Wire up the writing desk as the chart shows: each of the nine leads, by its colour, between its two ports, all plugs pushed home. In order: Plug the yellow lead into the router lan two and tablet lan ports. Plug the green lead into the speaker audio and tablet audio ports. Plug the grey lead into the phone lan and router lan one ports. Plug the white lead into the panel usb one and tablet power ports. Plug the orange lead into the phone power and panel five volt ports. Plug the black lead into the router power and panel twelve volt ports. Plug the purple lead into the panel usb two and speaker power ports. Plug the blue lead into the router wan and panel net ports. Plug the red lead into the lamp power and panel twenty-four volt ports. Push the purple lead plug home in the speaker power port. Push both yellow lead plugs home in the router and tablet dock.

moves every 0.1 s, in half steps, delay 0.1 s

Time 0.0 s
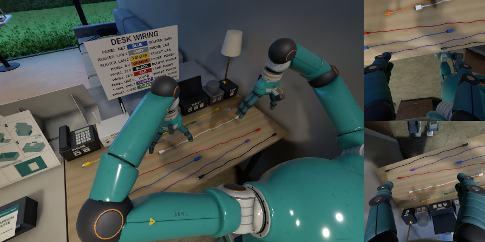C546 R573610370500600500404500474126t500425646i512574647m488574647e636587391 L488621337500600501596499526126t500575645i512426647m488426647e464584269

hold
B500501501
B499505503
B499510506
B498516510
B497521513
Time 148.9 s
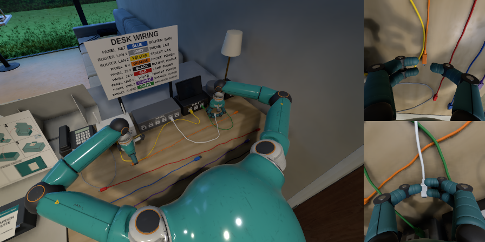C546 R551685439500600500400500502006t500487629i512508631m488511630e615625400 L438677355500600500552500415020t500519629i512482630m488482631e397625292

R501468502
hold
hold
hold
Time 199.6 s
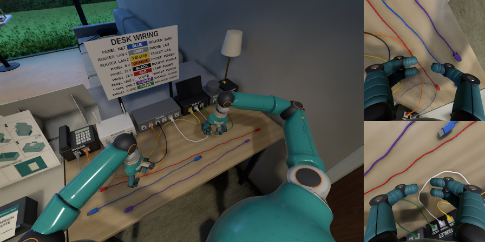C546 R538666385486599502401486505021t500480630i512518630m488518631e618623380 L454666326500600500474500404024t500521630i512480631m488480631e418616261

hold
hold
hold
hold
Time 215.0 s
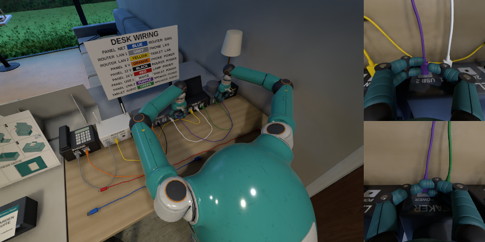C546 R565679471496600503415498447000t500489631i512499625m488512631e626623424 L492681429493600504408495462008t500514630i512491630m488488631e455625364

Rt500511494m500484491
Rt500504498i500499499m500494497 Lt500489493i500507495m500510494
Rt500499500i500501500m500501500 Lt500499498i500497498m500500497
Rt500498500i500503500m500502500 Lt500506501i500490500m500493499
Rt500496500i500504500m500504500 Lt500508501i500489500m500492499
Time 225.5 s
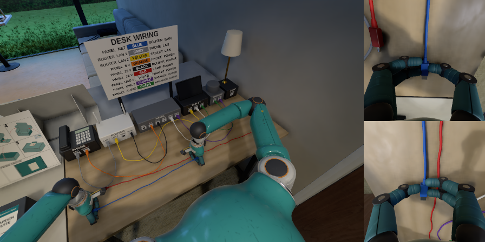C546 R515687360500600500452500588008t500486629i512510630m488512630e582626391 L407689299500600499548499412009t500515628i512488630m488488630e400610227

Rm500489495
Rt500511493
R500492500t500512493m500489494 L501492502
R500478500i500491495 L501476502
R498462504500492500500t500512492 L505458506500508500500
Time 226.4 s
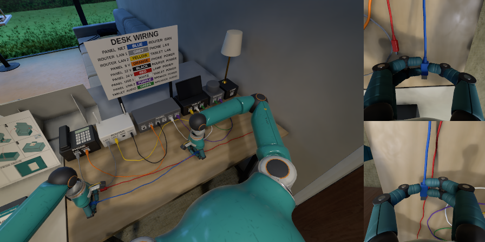C546 R514675362500600500439500579008t500486629i512510630m488512631e583621391 L410674303500600500534500406009t500514629i512488631m488488630e400609228

R488444520500468500500i500490494m500487492 L536436546500534500500e486498554
R489446521500468500500t500514491 L540440548500534500500i500513492e488494563
R487446523500468500500 L544444552500534500500
R487448523500468500500m500486492 L543448555499534498500
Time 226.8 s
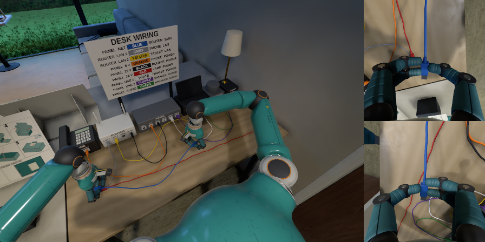C546 R511663366500600500421500562008t500486629i512510630m488512631e581616390 L418660313499600500509500400009t500514629i512488631m488488630e397609240

R486446524500468500500 L543450555499534498500
R487446523500468500500 L542452554500532500500
R486446521500468500500 L539454550500530500500
R486452521500472500500e488474494 L536458543502526499500
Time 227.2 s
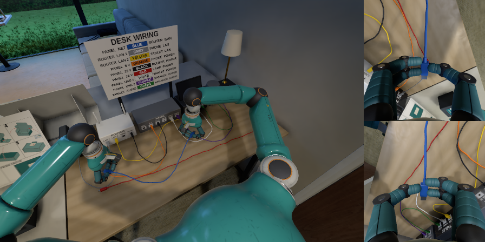C546 R508651371500600500409500541008t500486629i512510630m488512631e579612390 L427649325500600499484499401009t500514629i512488631m488488630e396608257

R488458520500480500500e493462491 L530468535502518499500e511486547
R493470513502488499500e498466491 L517478522500510500500
Re499484496 L507490509
hold
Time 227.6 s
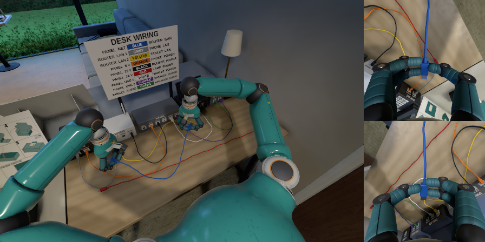C546 R506643375500600500404500528008t500486629i512510630m488512631e577605388 L432643332500600499472499404009t500514629i512488631m488488630e398606268

hold
hold
hold
B504502500
B514508500
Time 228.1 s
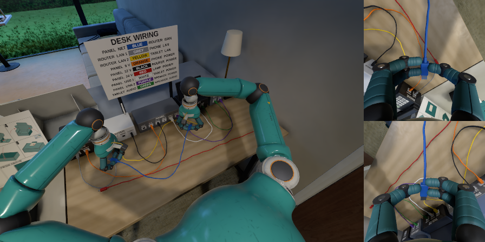C546 R506643375500600500404500528008t500486629i512510630m488512631e577605388 L433643332500600500472500404009t500514629i512488631m488488630e398606268

B528516501
B539522501
B544525501
B543525501
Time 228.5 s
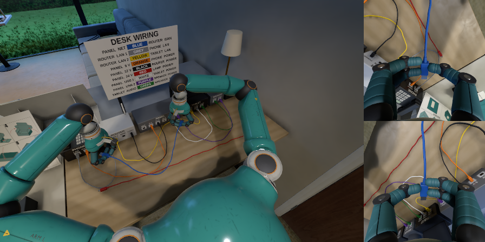C546 R493643382500600500404500528008t500486629i512510630m488512631e566605394 L420643339500600500472500404009t500514629i512488631m488488630e388606274

B535521501
B522513500
hold
hold
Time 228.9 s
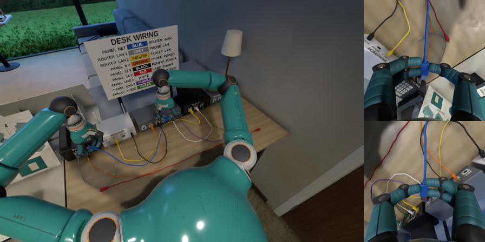C546 R479644390501600500404501528008t500486629i512510630m488512631e550605403 L405644347501600499473500404009t500514629i512488631m488488630e372606283

R508496497
Lt500487493m500512494
hold
hold
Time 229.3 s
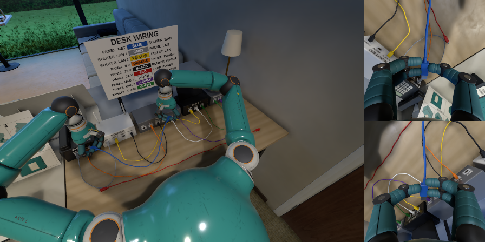C546 R481643389500600500404500528008t500486629i512510630m488512631e551605403 L407643346500600500473500404009t500514629i512488631m488488630e373606283

Ri500490495m500486491
hold
hold
hold
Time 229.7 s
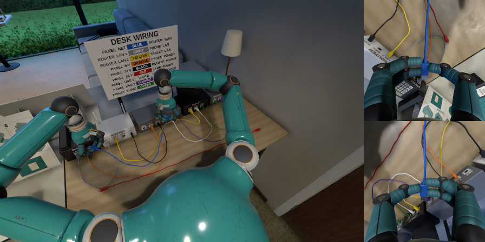C546 R480643390500600500404500528008t500486629i512509630m488512631e551605403 L407643346500600500473500404009t500514629i512488631m488488630e373606283

hold
R497510505500490500500 L509510511500508500500
R494520512500480500500 L517522528500516500500
R491526517500476500500 L525534541500524500500
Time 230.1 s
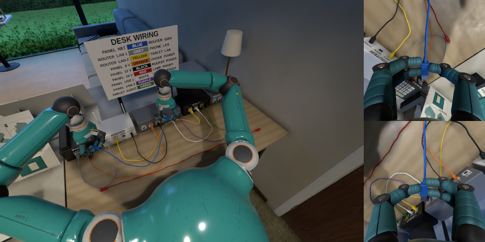C546 R480645390501600500403500523008t500486629i512509630m488512631e550606403 L408645348500600500469500405009t500514629i512488631m488488630e373606284

R489526519500474500500 L531540549502532499500
R489528519500472500500 L535542554502536499500
R491528517500472500500 L535542554502536499500
R492528519500472500500 L535544554502536499500
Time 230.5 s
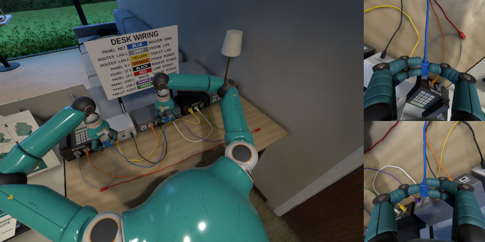C546 R478650394501600500400501503008t500486629i512509630m488512631e549610404 L415653359501600500447500415009t500515629i512488631m488488630e375611295

R491526517500472500500 L533546555502536499500
R489528519501472502500 L532546554502536499500e522522551
R489528519501472502500 L528548552502536499500e525524549
R491528517500472500500 L515554549502536499500e520526538
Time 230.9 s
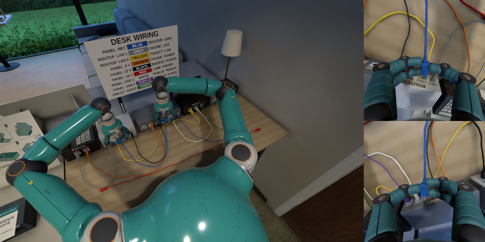C546 R476657399500600501402500482008t500486629i512509630m488512631e548614405 L422663371502600499426501433009t500515629i512488631m488488630e379616307

R491528517500472500500 L505562545502536499500
R489526519500472500500 L494562538502528499500
R489528519500472500500 L488560530502518499500
R491526517500478500500m500485490 L487540525
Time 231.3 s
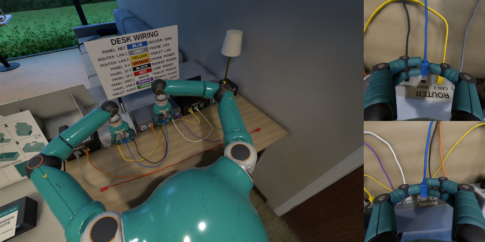C546 R473663402501600500408501462008t500486629i512509631m488512631e546618406 L423677380503600499412502452009t500515629i512488631m488488630e383623315

R493522513500484500500 L488522520501502502500
R495514509 L491510512
R498504504501498502500 Li500514491m500511493
L500500500
